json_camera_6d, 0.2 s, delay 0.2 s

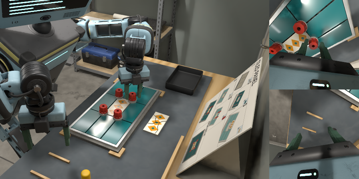R -242 150 739, -3 83 55, 99 -6 15, 90. L -7 23 1054, -4 83 56, 96 -12 25, 39. Base. Camera 666, 4 -83 -55
{"right": {"position": [-0.242, 0.150, 0.739], "rotation": [-0.164, -0.551, 0.818, 0.986, -0.064, 0.154], "gripper": 0.090}, "left": {"position": [-0.007, 0.023, 1.054], "rotation": [-0.275, -0.543, 0.793, 0.961, -0.122, 0.250], "gripper": 0.039}, "base": [0.000, 0.000, 0.000]}

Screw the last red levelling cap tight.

{"right": {"position": [-0.242, 0.149, 0.739], "rotation": [-0.164, -0.551, 0.818, 0.986, -0.064, 0.155], "gripper": 0.090}, "left": {"position": [-0.007, 0.023, 1.054], "rotation": [-0.925, -0.241, 0.295, 0.379, -0.501, 0.778], "gripper": 0.039}, "base": [0.000, 0.000, 0.000]}
